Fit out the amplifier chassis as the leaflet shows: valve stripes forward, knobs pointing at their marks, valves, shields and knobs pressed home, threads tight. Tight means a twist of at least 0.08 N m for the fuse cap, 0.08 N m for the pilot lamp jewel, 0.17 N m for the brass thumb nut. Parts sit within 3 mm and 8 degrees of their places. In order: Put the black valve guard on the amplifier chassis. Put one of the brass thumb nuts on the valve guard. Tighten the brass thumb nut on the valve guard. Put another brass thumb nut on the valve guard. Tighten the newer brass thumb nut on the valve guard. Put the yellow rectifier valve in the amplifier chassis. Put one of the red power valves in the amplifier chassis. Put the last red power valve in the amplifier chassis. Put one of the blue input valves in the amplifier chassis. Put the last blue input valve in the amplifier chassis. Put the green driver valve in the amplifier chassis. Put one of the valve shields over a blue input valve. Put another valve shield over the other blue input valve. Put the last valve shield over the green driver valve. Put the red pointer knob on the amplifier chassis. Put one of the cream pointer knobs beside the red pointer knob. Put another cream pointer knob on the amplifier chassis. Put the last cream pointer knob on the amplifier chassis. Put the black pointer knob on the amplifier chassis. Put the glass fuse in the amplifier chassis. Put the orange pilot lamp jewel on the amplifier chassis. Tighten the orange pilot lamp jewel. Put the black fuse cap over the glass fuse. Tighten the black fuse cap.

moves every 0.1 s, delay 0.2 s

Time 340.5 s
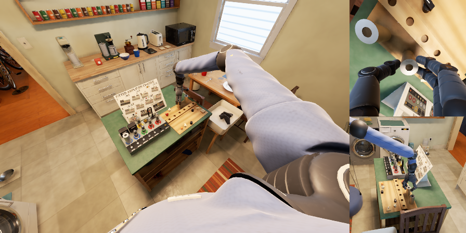C549 R512696472500600500488500401035t500471677i515530678m485529678e569559386 E483549

Rt500530487i500479493m500479492
Rt500531485i500477491m500476491
R502498498t500531486i500475491m500475491
R502491498
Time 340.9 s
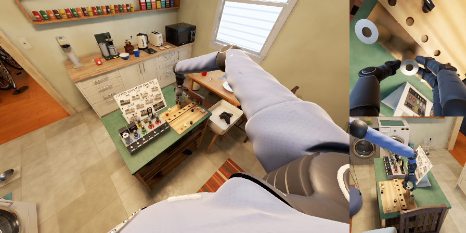C549 R512696472500600500488500401032t500474676i515528678m485527678e569559386 E483549

R503478498t500530487
R503463498
R502450499
R502440499e484470501
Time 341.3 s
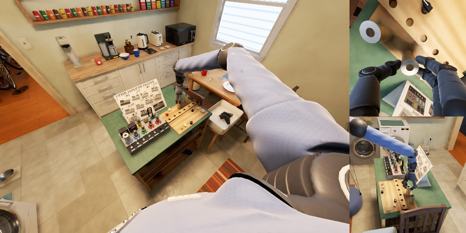C549 R512692472500600501488501401031t500475676i515528678m485527678e571555386 E483549

R501436498
R500434497499499500500
R492442488499495499500
R480452474499489499500
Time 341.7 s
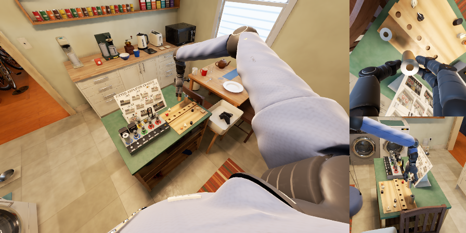C549 R512668472500600501488501401031t500475676i515528678m485527678e577540385 E483549

R468469461499483500500
R462486453499480500500e472486501
R459498449499478500500
R457501448499477500500
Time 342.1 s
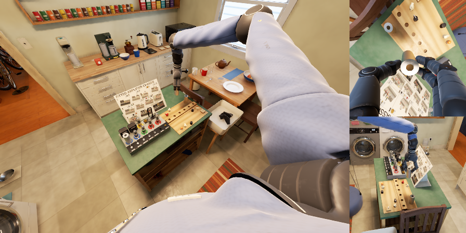C549 R504647462500600502502502400031t500475676i515528678m485527678e580526383 E483549

R457501448499477500500
R457502448499478500500
R457501449499478500500e458498503
R458500449499478500500e455496502
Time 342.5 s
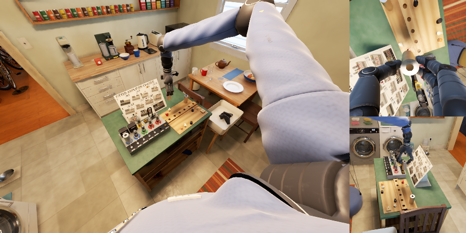C549 R486646441500600502534502406031t500475676i515528678m485527678e575520382 E483549

R457500449499477501500e454496501
R457500448499478501500
R458500449499478500500
R458500449499478500500
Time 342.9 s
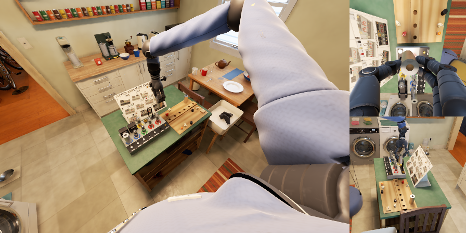C549 R467646420500600501562501422031t500475676i515528678m485527678e565515382 E483549

R458501449499478501500
R458500449499478501500e446499495
R458501449499478501500
R459502451500478500500
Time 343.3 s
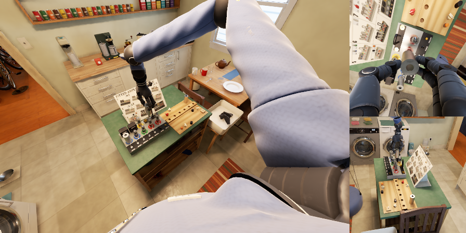C549 R449646399500600501584501446031t500475676i515528678m485527678e550513381 E483549

R463509456500481500500
R471519464500485501500
R482527476499490501500
R494530489499495501500e473524500
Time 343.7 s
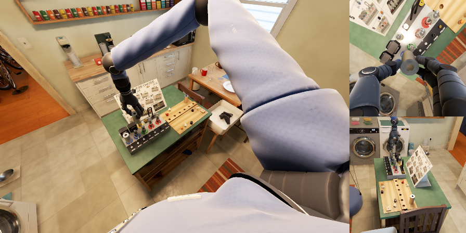C549 R431648379500600501597500474031t500475676i515528678m485527678e532511378 E483549

R500525497
R502517499
R502509498
hold
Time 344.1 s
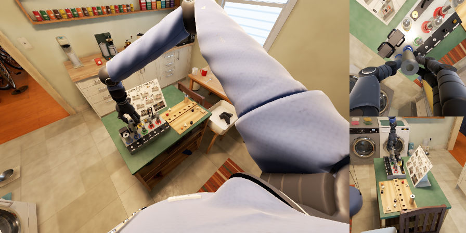C549 R426659373500600500599500484031t500475676i515528678m485527678e525517378 E483549

hold
hold
Rt500529488i500474491
hold
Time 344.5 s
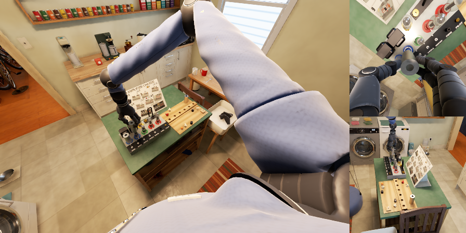C549 R426661373499600500599501483031t500475676i515528678m485527678e524519378 E483549

hold
R501500500
R501500500
hold
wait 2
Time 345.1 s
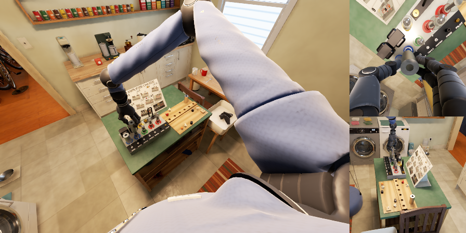C549 R426661373499600500599501483031t500474676i515528678m485527678e524519378 E483549

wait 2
R501503499500500498500
R501506498500499496500
R500511498501499496500
R500515499501500498500
R501518499
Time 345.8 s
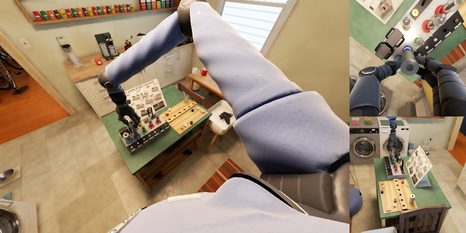C549 R426663373503600500599497484031t500474676i515528678m485527678e521519378 E483549

R503520499
R503520498
R502520499
R501519499
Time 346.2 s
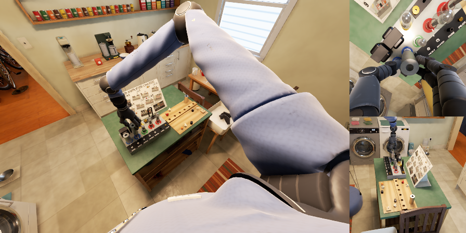C549 R426671373504600500599496484031t500474676i515528678m485527678e518524378 E483549

R501518499
R501513499
R502508498
R502504499
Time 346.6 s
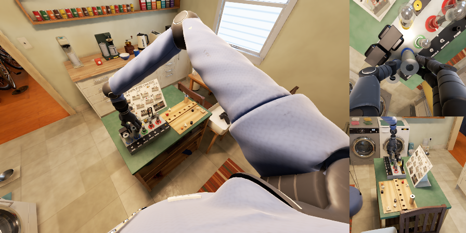C549 R426678373504600500599496484031t500474676i515528678m485527678e516530378 E483549

hold
R501500499
hold
hold
hold
